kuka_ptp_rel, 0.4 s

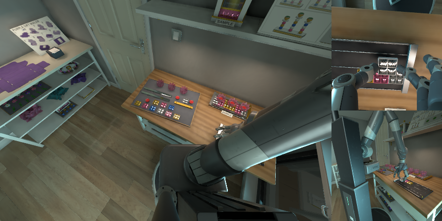R joints 68 24 13 138 -22 22 -109, 257 -297 57, 0 0 -100, 46 89 0, 42, tips 0 -32 176, 30 94 176, 0 34 178, -30 95 176. Torso joints 770. Camera 9 156 825, 53 0 -85, 1 -100 0

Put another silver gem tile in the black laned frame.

PTP_REL {A1 -0.42, A2 1.23, A3 -0.65, A4 -0.50, A5 -0.30, A6 -0.80, A7 0.48}
GRIP(27.3)
